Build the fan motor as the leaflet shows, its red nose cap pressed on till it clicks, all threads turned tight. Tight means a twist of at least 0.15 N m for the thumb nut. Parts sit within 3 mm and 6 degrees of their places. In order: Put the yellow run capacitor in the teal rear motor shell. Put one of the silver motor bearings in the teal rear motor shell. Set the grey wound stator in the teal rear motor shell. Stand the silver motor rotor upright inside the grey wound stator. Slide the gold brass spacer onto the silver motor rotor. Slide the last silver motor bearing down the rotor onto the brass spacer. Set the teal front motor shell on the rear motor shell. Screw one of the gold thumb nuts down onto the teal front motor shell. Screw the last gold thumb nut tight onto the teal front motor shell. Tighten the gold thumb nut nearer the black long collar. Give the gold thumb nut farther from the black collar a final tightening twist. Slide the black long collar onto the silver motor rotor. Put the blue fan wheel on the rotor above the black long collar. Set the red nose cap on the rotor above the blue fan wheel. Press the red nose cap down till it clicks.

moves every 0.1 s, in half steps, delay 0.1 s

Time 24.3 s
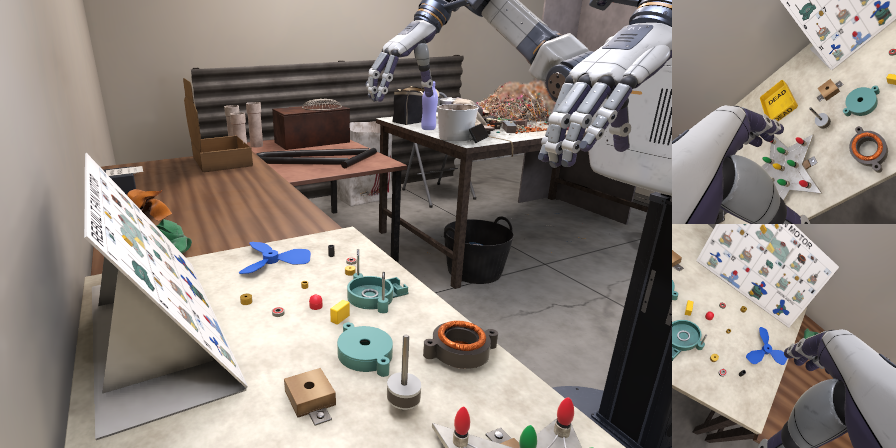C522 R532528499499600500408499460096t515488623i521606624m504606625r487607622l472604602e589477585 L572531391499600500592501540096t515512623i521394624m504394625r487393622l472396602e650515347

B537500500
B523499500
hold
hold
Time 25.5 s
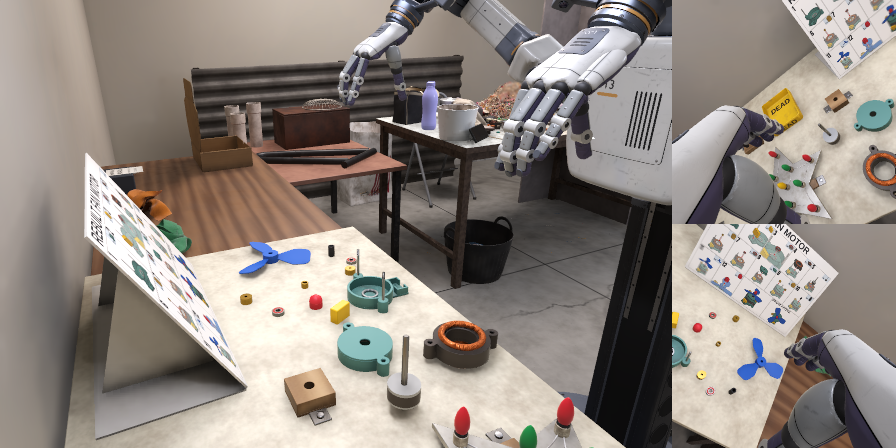C522 R519528494500600500408500460096t515488623i521606624m504606625r487607622l472604602e576477580 L559531386500600500592500540096t515512623i521394624m504394625r487393622l472396602e636515341

hold
Ri499500500m500495500r500499500
Ri497500500m500471496r500482501l500495503
Ri495500500m501447477r501452490l503467506
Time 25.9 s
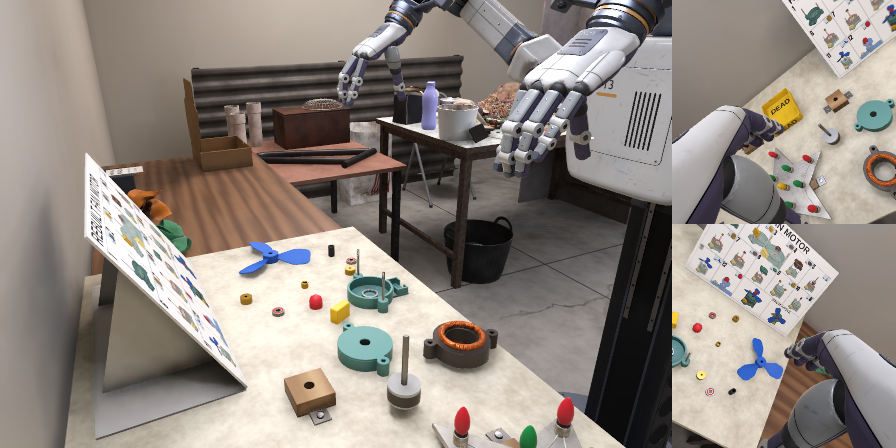C522 R519529494500600500408500460096t515488623i520606624m504602625r487605622l472604602e576477580 L559532386500600500592500540096t515512623i521394624m504394625r487393622l472396602e636515341

Rm502449460r502438461l507440489
Ri497500500m502470456r502458450l507444460
Rr501484463l502472455
Rr501498482l501495473
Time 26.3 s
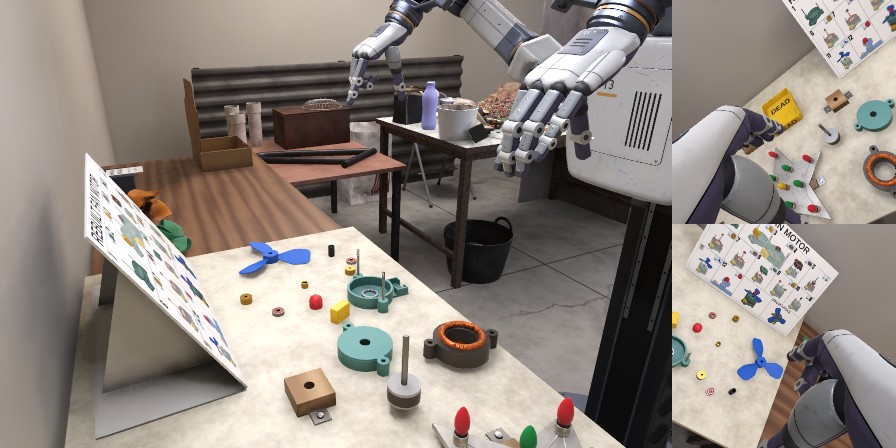C522 R519529494500600500408500460072t515488623i516605624m506544581r489541578l479538579e576477580 L559532386500600500592500540096t515512623i521394624m504394625r487393622l472396602e636515341

Rl501501492
Rm500500499r500500495l501500498
R500500500499502498500r500500498l501500498
R502500499490504495500l500500498
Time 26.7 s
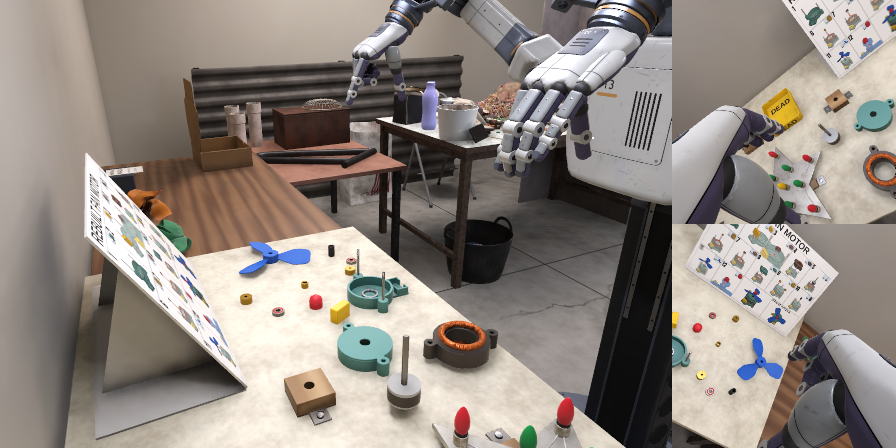C522 R519529494500600500408500460072t515488623i515605624m506544575r490540567l479538562e576477580 L559532386500600500592500540096t515512623i521394624m504394625r487393622l472396602e636515341

R505502496481508490500r500501499e503512513
R506502495473514484500l500500499
R508498491462520477500e507524523
R507494486451526471500l500501499e509532529
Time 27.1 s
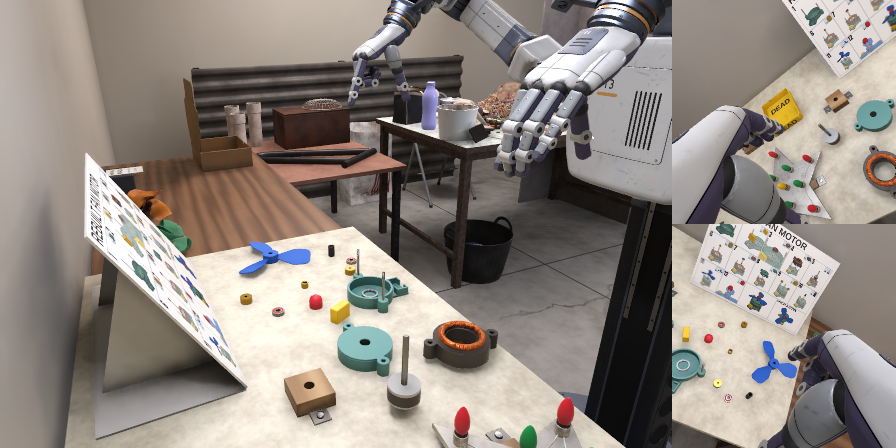C522 R520529492509598484406503467072t515488623i515605624m506544575r490540566l479538561e577480582 L559532386500600500592500540096t515512623i521394624m504394625r487393622l472396602e636515341

R505488485442532463500e510540533
R503480485432536455500e510548536
R498472486423540447500e510558539
R490460488417544440500e508568540
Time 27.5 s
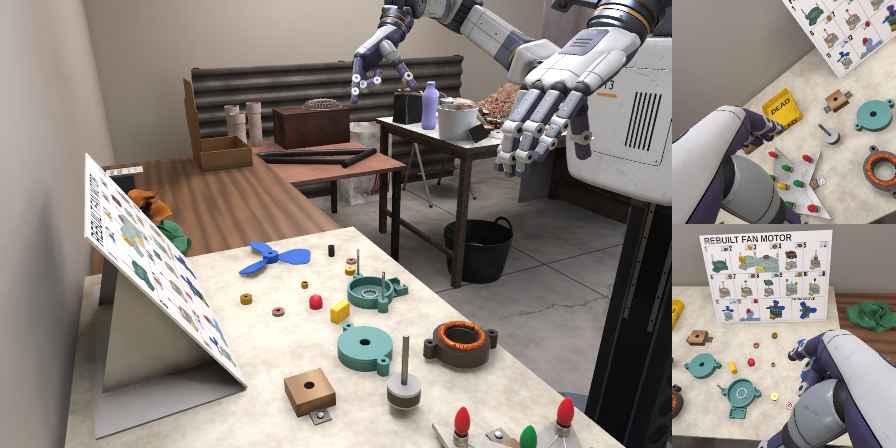C522 R522524487525575438403521486072t515488623i515605624m506544575r490541566l479539560e579488589 L559532386500600500592500540096t515512623i521394624m504394625r487393622l472396602e636516341

R479450494410544432500e507574536
R464442504402546420500e505584533
R450442519396546410500e504592529
R435450535391544401500e501600523
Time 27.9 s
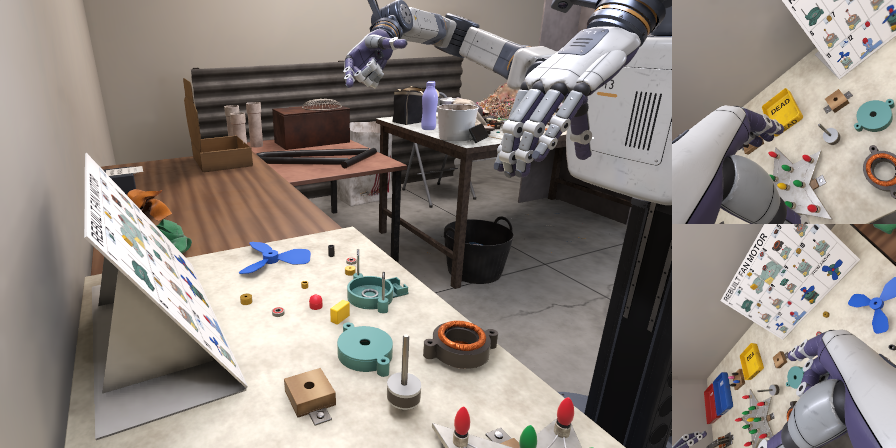C522 R516510485517502402423562488072t515488623i515605624m506544574r490541566l479539560e580503597 L559532386500600500592500540096t515512623i521394624m504394625r487393622l472396602e636515341

R423466548389538395500e495608512
R411492559384534384500e493612504
R403526559383528376500e487610490
R401564551383520371500
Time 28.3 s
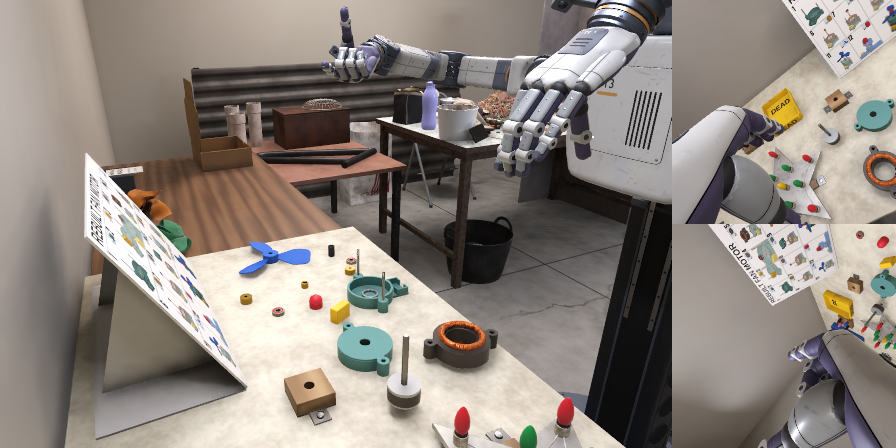C522 R496503497461435435475575439072t515488623i515605624m506544574r490541566l479539560e580525600 L559532386500600500592500540096t515512623i521394624m504394625r487393622l472396602e636515341

R410598527382514366500
R425636496384508362500
R451656458391502361500
R479672418396500358500
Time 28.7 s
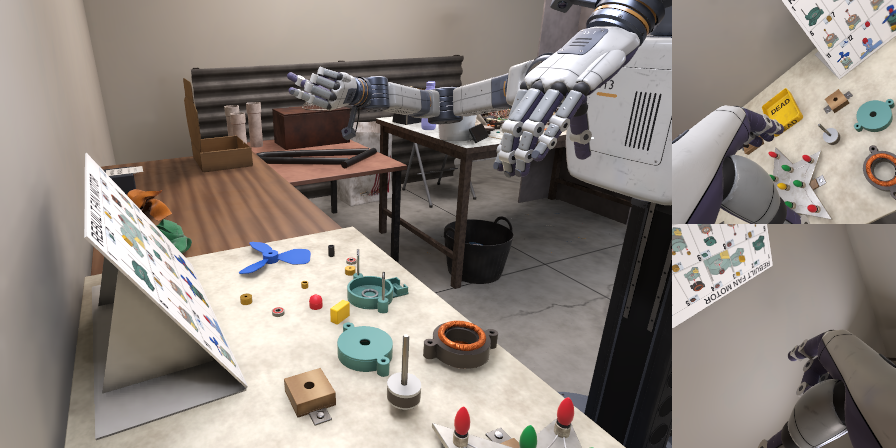C522 R476528503404475488512503401072t515488623i515605624m506544574r490541566l479539560e575549593 L559531386500600500592500540096t515512623i521394624m504394625r487393622l472396602e636515341

R501666385408500360500e457588416
R511644369429502374500e447566405
R508608372454506394500e441542401
R506578381475506416500e437522399
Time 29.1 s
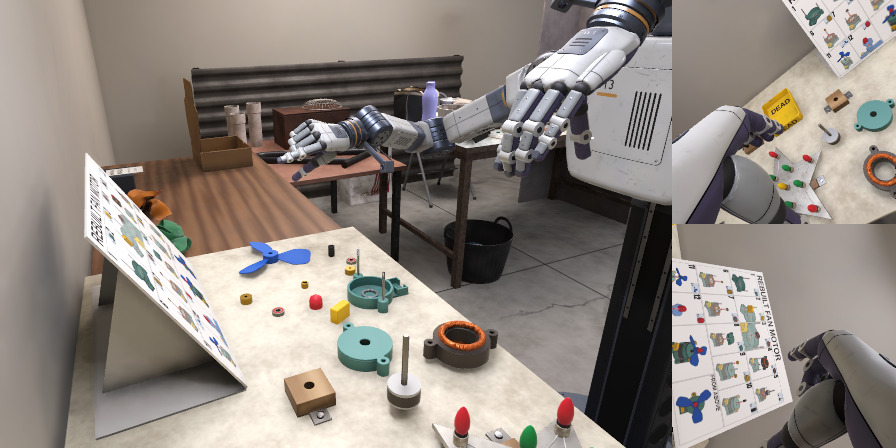C522 R476564478421558479480444419072t515488623i515605624m506544574r490541566l479539560e566568576 L559531386500600500592500540096t515512623i521394624m504394625r487393622l472396602e636515341

R507552391491506434500e438504403
R515536398499504443500e443490406
R524524400505502448500e446480407
R533514406509502455500e450470411
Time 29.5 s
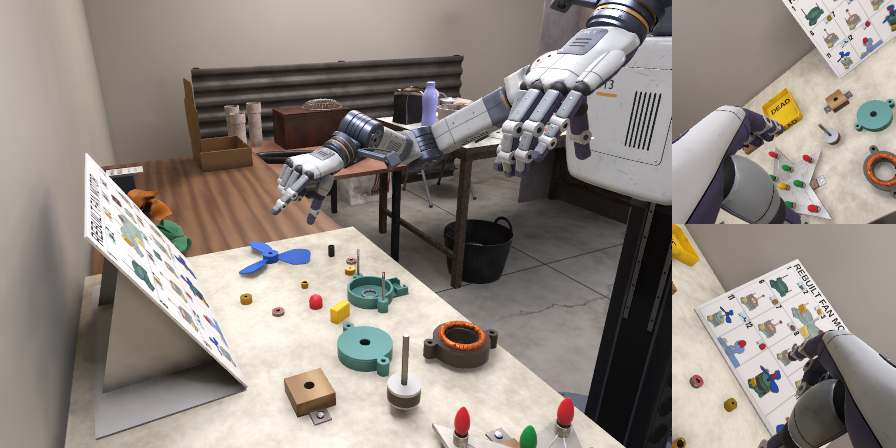C522 R480576454457587476452456424072t515488623i515605624m506544574r490541566l479539560e553570555 L559531386500600500592500540096t515512623i521394624m504394625r487393622l472396602e636515341

R536504413511502461500e457466416
R538498425514500467500e465464422
R539494438515500471500e471462430
R537490447516502476500e475460437
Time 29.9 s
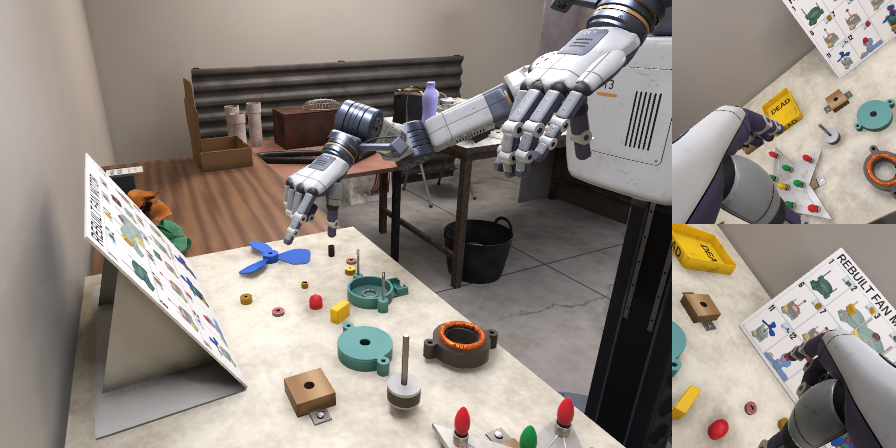C522 R489578437483597485442478422072t515488623i515605624m506544574r490541566l479539560e543563537 L559532386500600500592500540096t515512623i521394624m504394625r487393622l472396602e636515341

R533488456516502481500e480462446
R530488464514502485500e486468456
R525490473511502488500e490472464
R518492482509502492500
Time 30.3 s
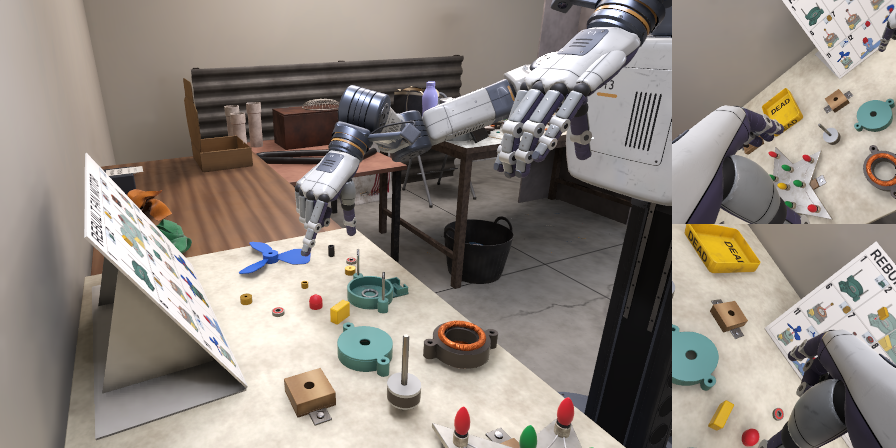C522 R496575428497600496438495422072t515488623i515605624m506544574r490541566l479539560e539555525 L559532386500600500592500540096t515512623i521394624m504394625r487393622l472396602e636515341

R512494490506500495500
R506496495503500497500
R503498497
hold
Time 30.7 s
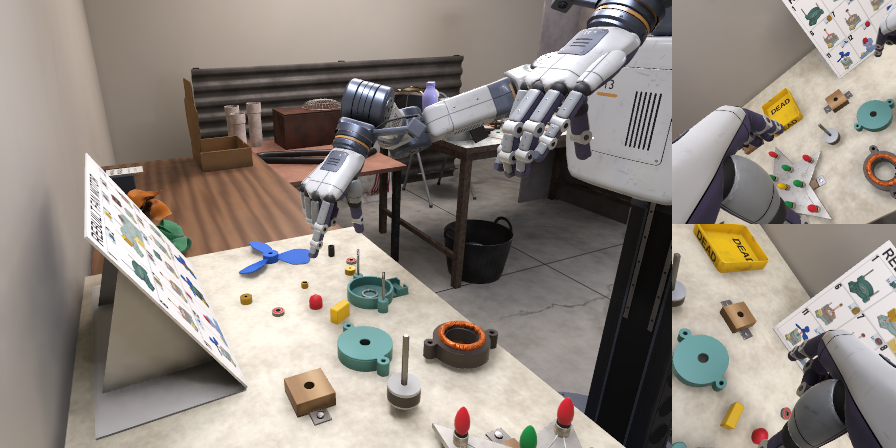C522 R499574426500600500438500422072t515488623i515605624m506544574r490541566l479539560e538552520 L559532386500600500592500540096t515512623i521394624m504394625r487393622l472396602e636515341

R500500500
hold
R498504501t500506501i500489501
R498518501t500512501i500484501
R500536500t500514501i500485501
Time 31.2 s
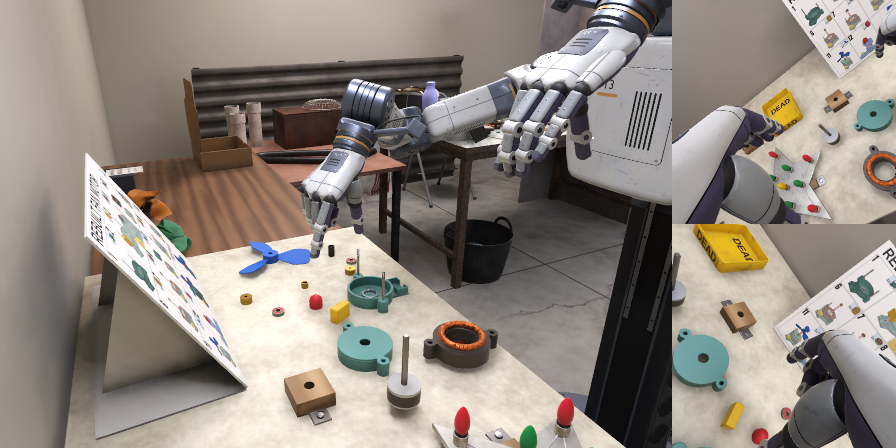C522 R499575426500600500438500422064t515492624i515598625m506544574r490541566l479539560e538552520 L559532386500600500592500540096t515512623i521394624m504394625r487393622l472396602e636515341

R500552500t500513500i500487500
R500564500t500513500i500488500
R500564500t500512500i500495500
R500560500t500505500i500497500
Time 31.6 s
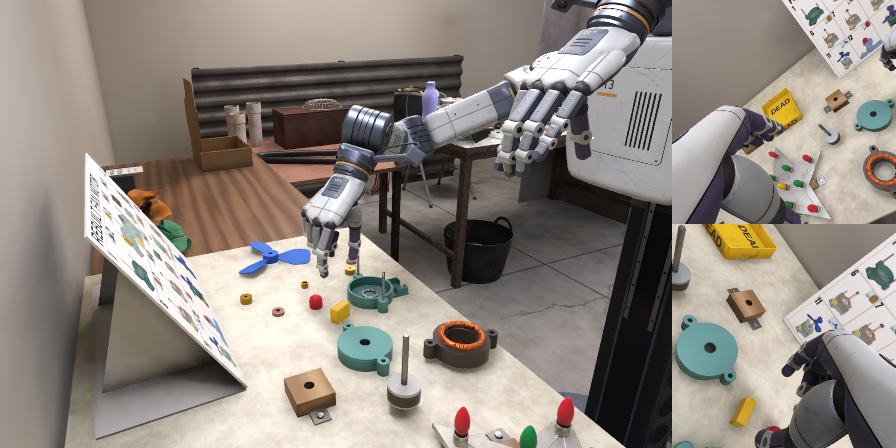C522 R499587426500600500438500422038t515509624i515580625m506544574r490541566l479539560e540557521 L559532386500600500592500540096t515512623i521394624m504394625r487393622l472396602e636515341

R498552501t500503500
R500544500t500499500
R500532500t500508499i500491499m500500498r500500499l500500499
R500522500t500501500i500499500m500500499r500499500l501500500e500502503
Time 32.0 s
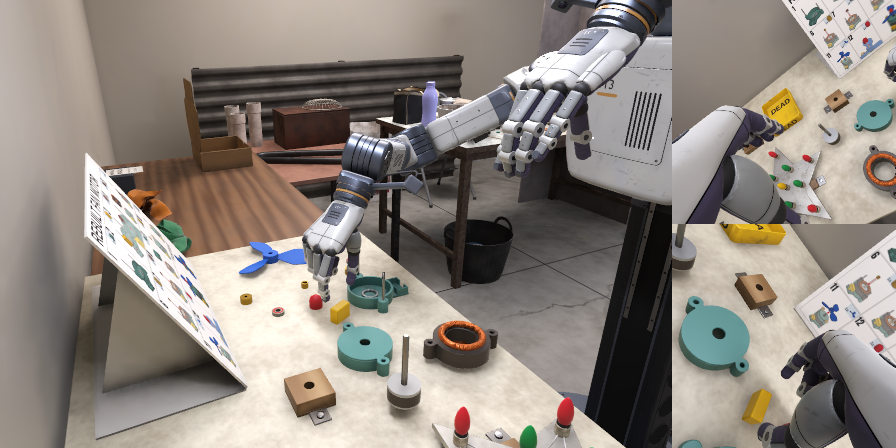C522 R499597426500600500438500422033t515513624i515579625m506544574r490541566l479539560e542563522 L559532386500600500592500540096t515512623i521394624m504394625r487393622l472396602e636515341

R500514500t501511499i501490499m500500499r500500499l500500499
R500510500t500498500i500504500m500500501r500500501l501500500
R500506500
Ri499506501
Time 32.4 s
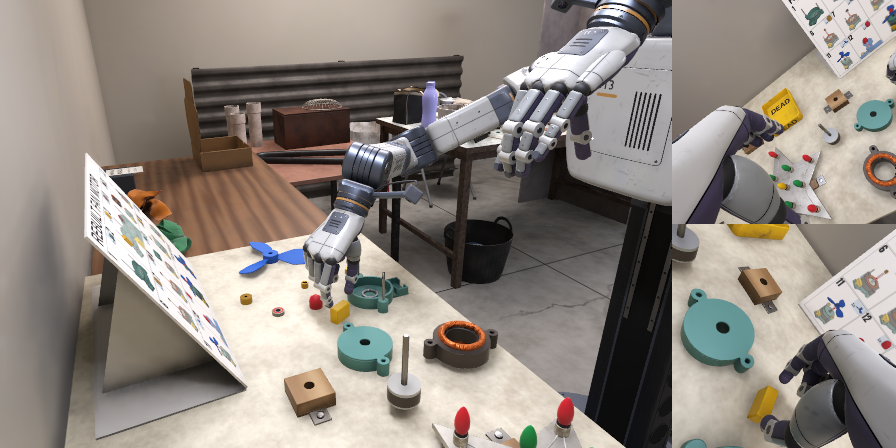C522 R499600426500600500438500422025t516519624i515574625m506544574r490540566l479539559e542563522 L559532386500600500592500540096t515512623i521394624m504394625r487393622l472396602e636516341

hold
hold
R503512500500502500500
R504524499500506500500
R504528499
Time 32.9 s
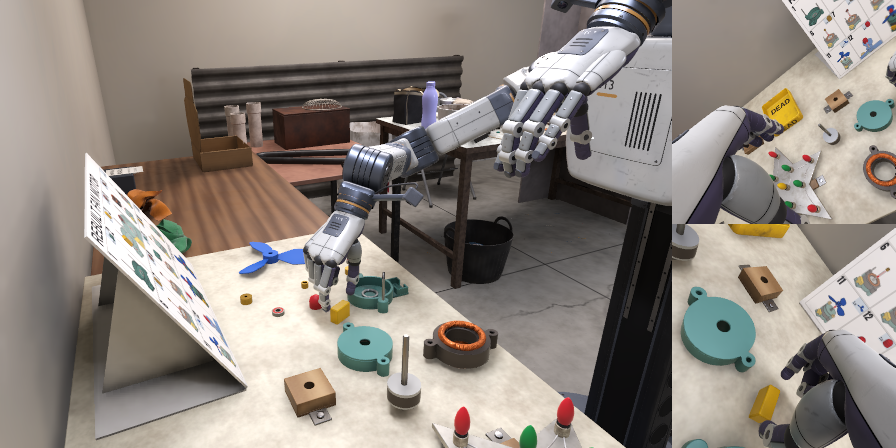C522 R499602426500600500437500422031t515515624i515578626m506544574r490540566l479539559e542564522 L559532386500600500592500540096t515512623i521394624m504394625r487393622l472396602e636516341

R502522499500502500500
R500512500
hold
hold
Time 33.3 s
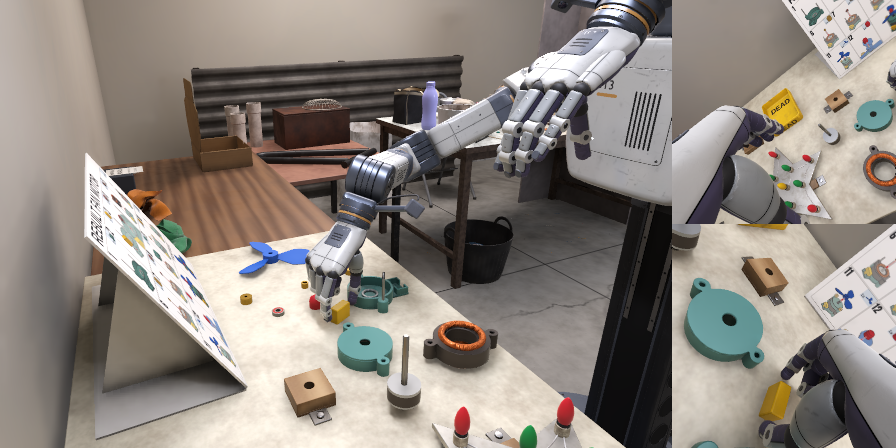C522 R499605426500600500436500424031t515515624i515578626m506544574r490540566l479539559e544566522 L559532386500600500592500540096t515512623i521394624m504394625r487393622l472396602e636516341

Rt500505501i500494500
hold
Rt500505500i500494500
Rt500505500i500493500
Rt500505500i500493500
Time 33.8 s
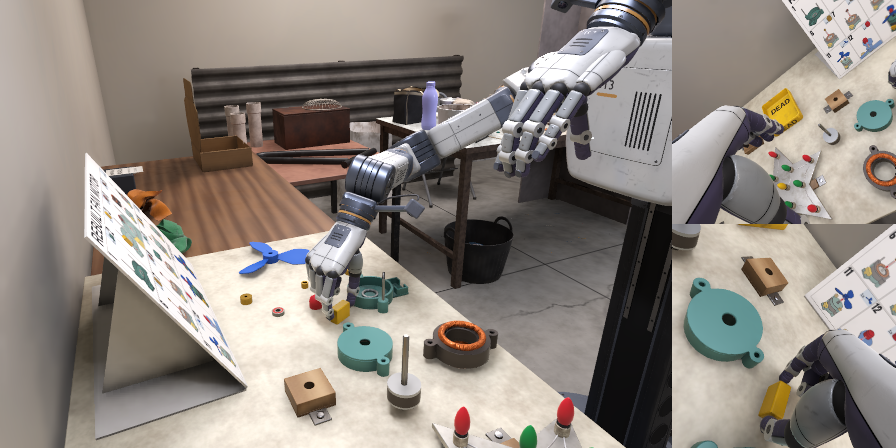C522 R499605426500600500436500424022t515520625i515572626m506544574r490540566l479539559e544566522 L559532386500600500592500540096t515512623i521394624m504394625r487393622l472396602e636516341

Ri500493500
Rt500510498i501489497m500500499r500500499l500500499
Rt501521494i503479493m500500497r500500497l500500497
Rt503530490i505472489
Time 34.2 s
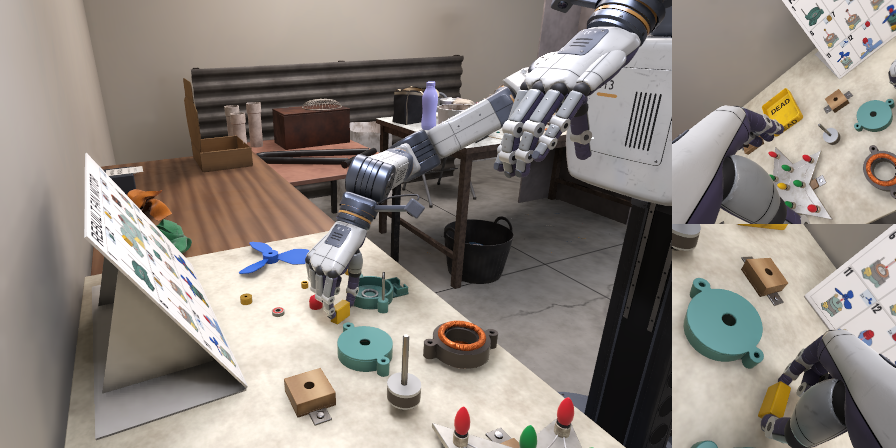C522 R499605426500600500436500424019t515522625i515568626m506544573r490540566l479539559e544566522 L559532386500600500592500540096t515512623i521394624m504394625r487393622l472396602e636516341

Rm500500497r500500497l501500497
Rt503530490i505471489m500500497r500500497
Rm500500497l500500498
Rm500500497r500500497l500500498
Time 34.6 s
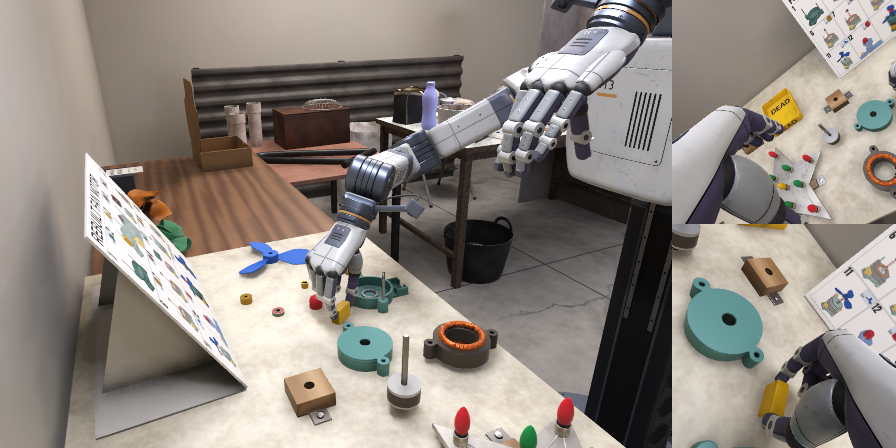C522 R499605426500600500436500424017t514524624i522567626m506544569r490540561l479539555e544566522 L559532386500600500592500540096t515512623i521394624m504394625r487393622l472396602e636516341

hold
Rt509528491i494470487m500500497r500501497l500501498
R500488500t511528491m500500497l500501498
R500466500t513528491m500500497r500501498
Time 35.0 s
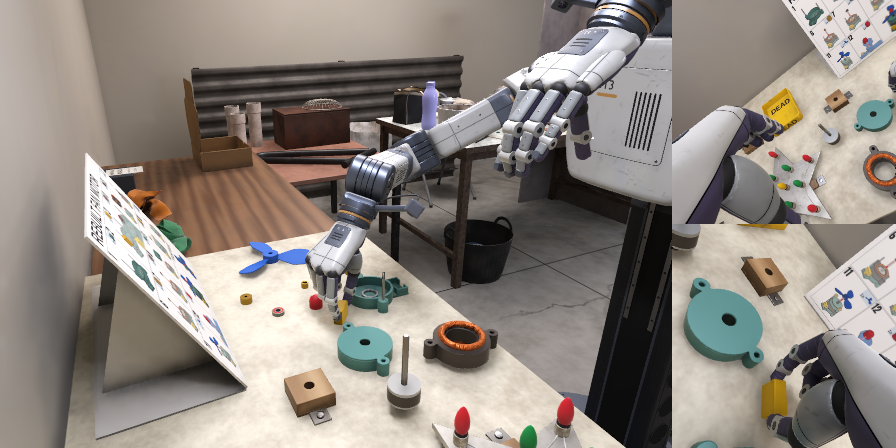C522 R499605426500600500436500424016t511524624i522567626m506544566r490540558l479540553e544566522 L559532386500600500592500540096t515512623i521394624m504394625r487393622l472396602e636516341

R503438503
R509418508t506530490i501470488m500501498r499501499l500501499
R517422514500496500500
R523442520500486500500t499530490i504472490r500501499l500501499
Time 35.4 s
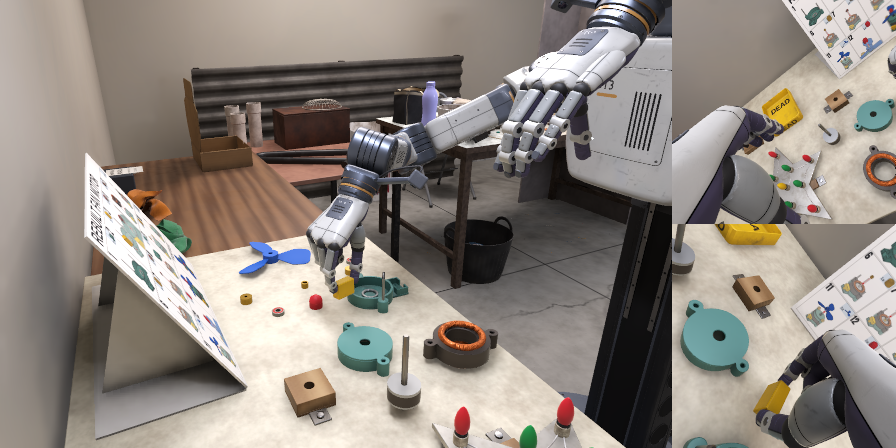C522 R500591427500600500436500423018t523523625i514567625m506544563r490541557l478541552e541562523 L559532386500600500592500540096t515512623i521394624m504394625r487393622l472396602e636516341

R527466525500476500500
R528478526500470500500
R532486531498466501500t497529490i505472489r499501499
R536492532497464500500
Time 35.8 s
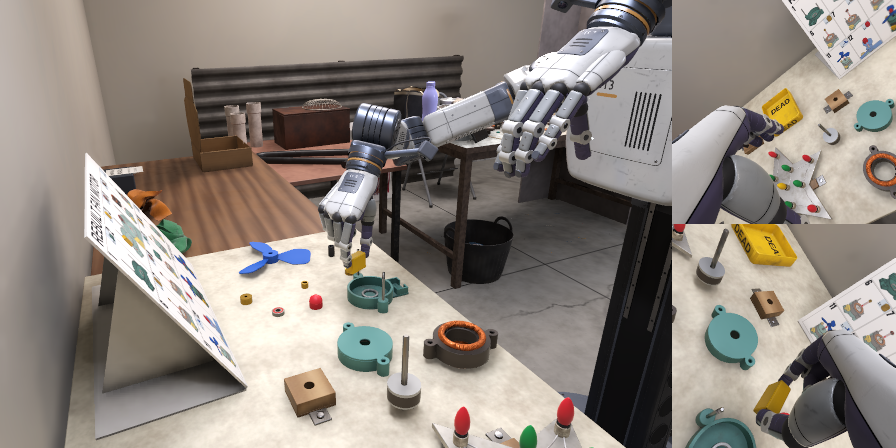C522 R506584433499600499451499413018t522523624i514567626m506545562r490542556l478542551e540559529 L559532386500600500592500540096t515512623i521394624m504394625r487393622l472396602e636516341

R540496534499464498500
R543500537499464498500
R540504537498464501500e508498546
R536508535498464501500t497529491i505471489
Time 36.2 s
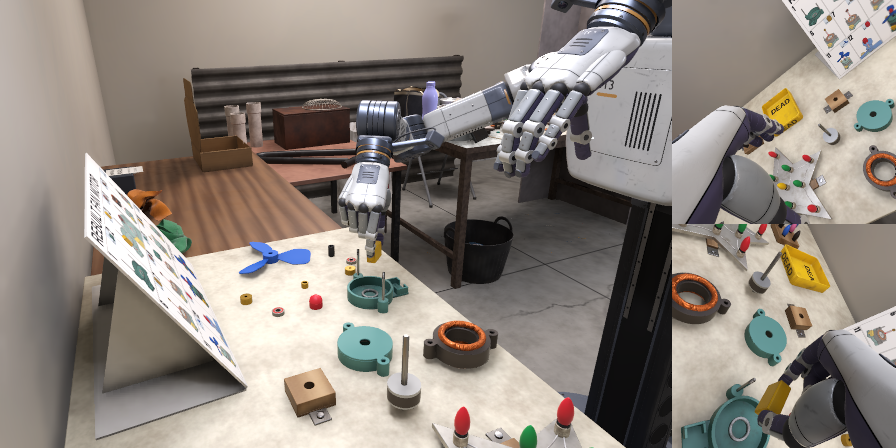C522 R515584440499600498476498403018t520523624i514568626m506545562r489543556l478542551e542560539 L559532386500600500592500540096t515512623i521394624m504394625r487393622l472396602e636516341

R532512531499464498500
R528518526499464498500
R525532523500472500500
R525550523500486500500
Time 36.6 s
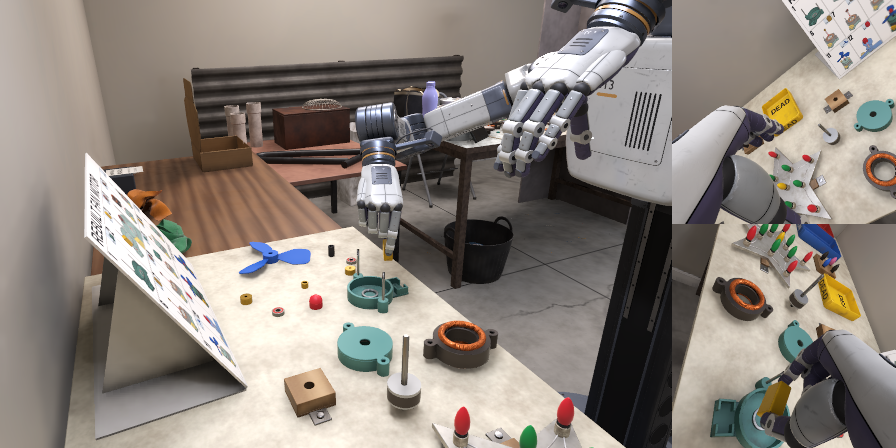C522 R522587446499600496502496400018t516523625i515567626m506545562r489543556l478542551e544560546 L559532386500600500592500540096t515512623i521394624m504394625r487393622l472396602e636516341

R520560517
R511560509
R504546505
R501522502
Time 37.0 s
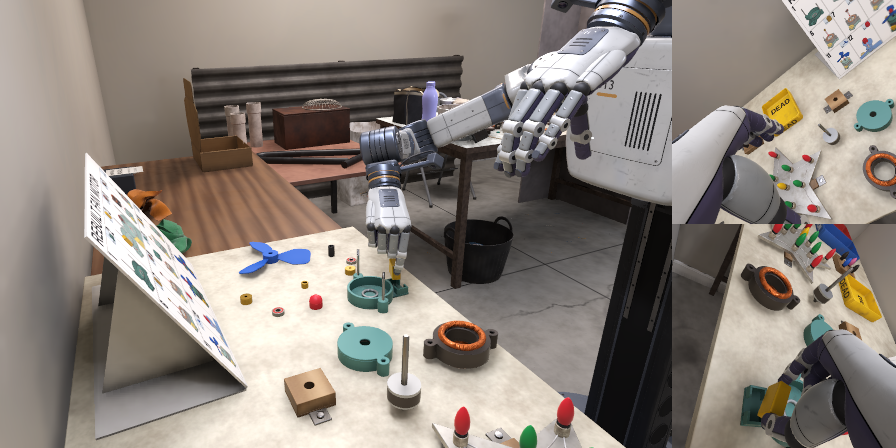C522 R525599450500600496505496400018t516523625i515567626m506545562r489543556l478542551e548565551 L559532386500600500592500540096t515512623i521394624m504394625r487393622l472396602e636516341

hold
hold
R502500499500498500500
R504502499498490504500
R509504498498484510500
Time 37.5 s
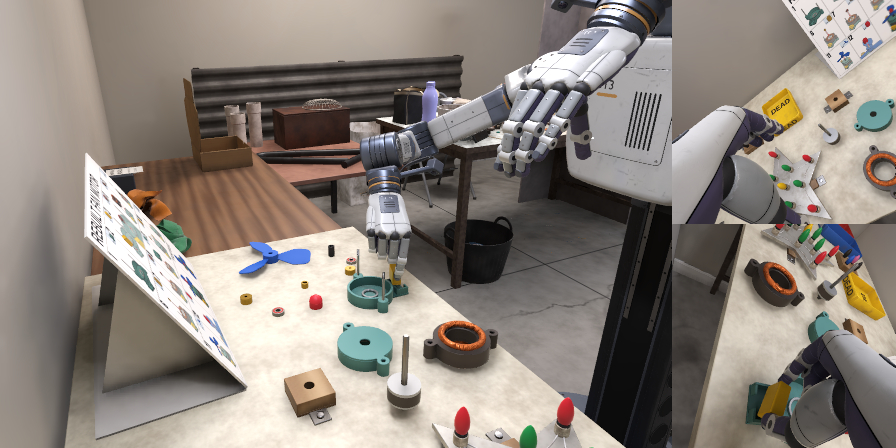C522 R525600450500600496506496400018t516523625i515567626m506545562r489543556l478542551e548566551 L559532386500600500592500540096t515512623i521394624m504394625r487393622l472396602e636516341

R510504499496484511500
R507506499497486508500
R504508499498490504500
R502510499
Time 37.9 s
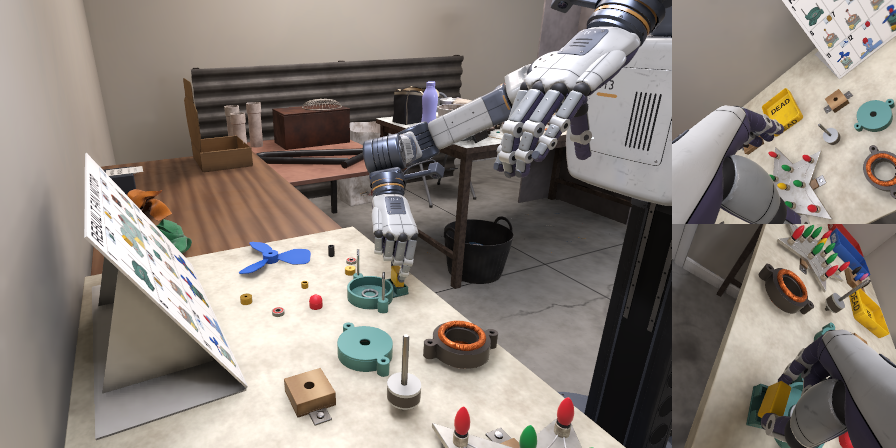C522 R527601449493600494517495402018t515523625i515567626m506545562r489543556l478542551e549567552 L559532386500600500592500540096t515512623i521394624m504394625r487393622l472396602e636516341

R500514500
R500518500
R500500500
hold
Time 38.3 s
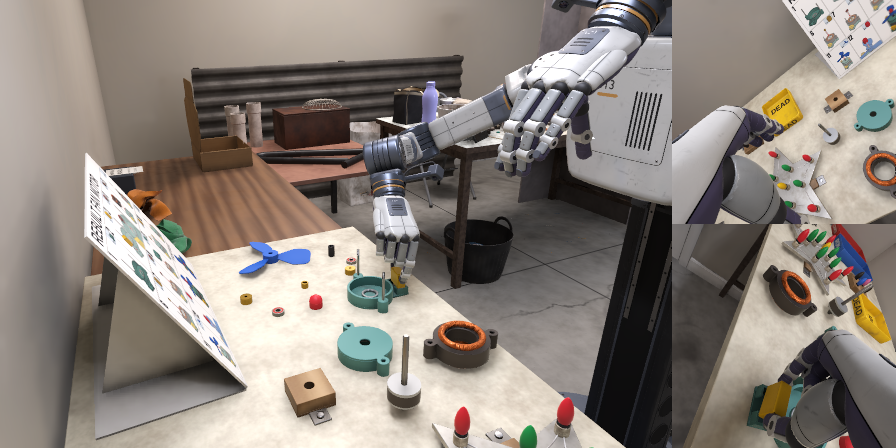C522 R527602449493599493519495402018t514523624i515568626m506545562r489543556l478542551e549567551 L559531386500600500592500540096t515512623i521394624m504394625r487393622l472396602e636515341

hold
Rt505529490
hold
hold
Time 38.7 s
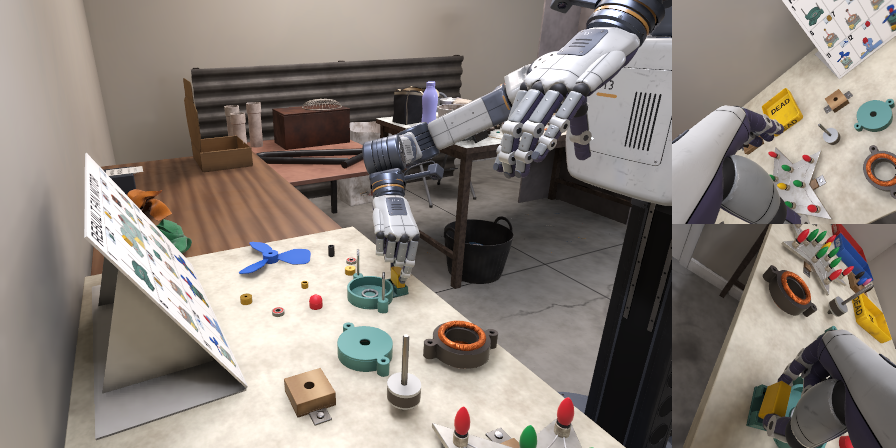C522 R527602449493600494519495402018t514523624i515568626m506545562r489543556l478542551e549567551 L559532386500600500592500540096t515512623i521394624m504394625r487393622l472396602e636516341

R500502500
R500504500
hold
R500504500
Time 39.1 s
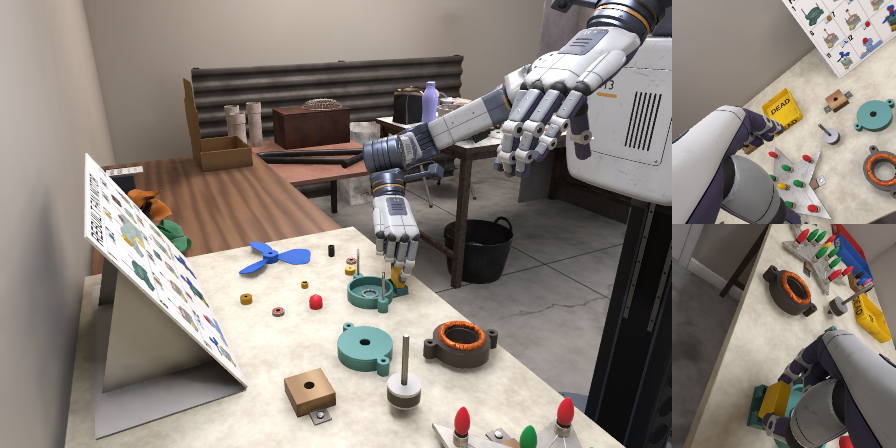C522 R527602449493600494519495402018t515523624i515568626m506545562r489543556l478542551e549567551 L559532386500600500592500540096t515512623i521394624m504394625r487393622l472396602e636516341

R500506500
R500504500
R500502500
R502502499
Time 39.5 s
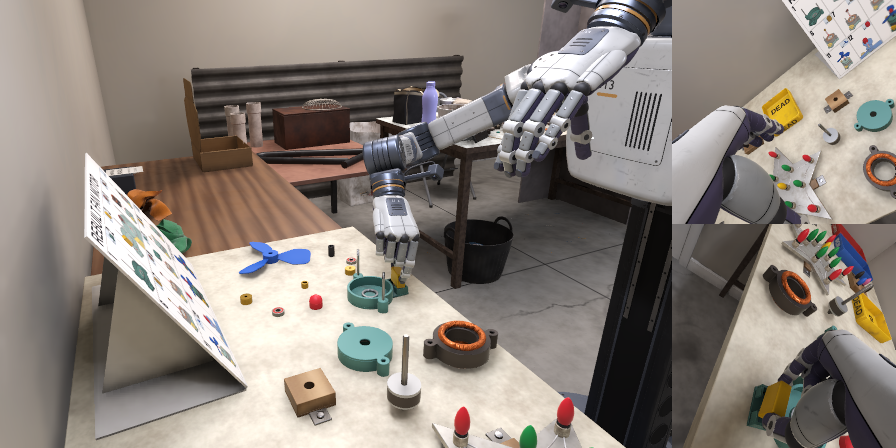C522 R527602449493600494519495402018t515523624i515568626m506545562r489543556l478542551e549567551 L559532386500600500592500540096t515512623i521394624m504394625r487393622l472396602e636516341

R500500500
R498498501
R498500501
R500498503
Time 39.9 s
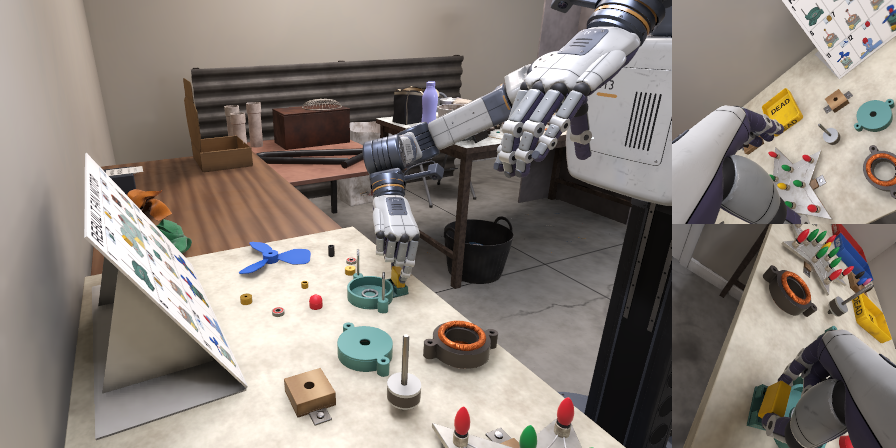C522 R527602449493600494519495402018t515523624i515568626m506545562r489543556l478542551e549567551 L559532386500600500592500540096t515512623i521394624m504394625r487393622l472396602e636516341

R501498502
R503500500
R502502499
R502504499
